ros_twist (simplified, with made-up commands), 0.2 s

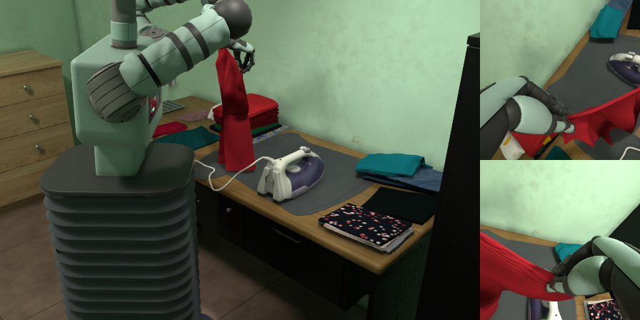R 312 265 410, -5 30 -95, 97 25 3, 0, tips 13 36 105, 19 45 106, 3 42 105. L 244 436 445, -15 -25 -96, -83 -50 26, 0, tips 13 -35 106, 20 -44 106, 4 -36 104. Camera 331 -1213 788, -2 91 -42, 100 2 -1

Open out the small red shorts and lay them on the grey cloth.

right_twist: {linear: {x: 0.004, y: 0.024, z: -0.008}, angular: {x: 0.05, y: 0.02, z: -0.10}}
right_gripper: {position: 0.000}
right_thumb: {thumb_x: 0.000, thumb_y: 0.000, thumb_z: 0.000}
right_index: {index_x: 0.000, index_y: 0.000, index_z: 0.000}
right_middle: {middle_x: 0.000, middle_y: 0.000, middle_z: 0.000}
left_twist: {linear: {x: 0.033, y: 0.040, z: -0.063}, angular: {x: 0.13, y: -0.09, z: -0.08}}
left_gripper: {position: 0.000}
left_thumb: {thumb_x: 0.000, thumb_y: 0.000, thumb_z: 0.000}
left_index: {index_x: 0.000, index_y: 0.000, index_z: 0.000}
left_middle: {middle_x: 0.000, middle_y: 0.000, middle_z: 0.000}
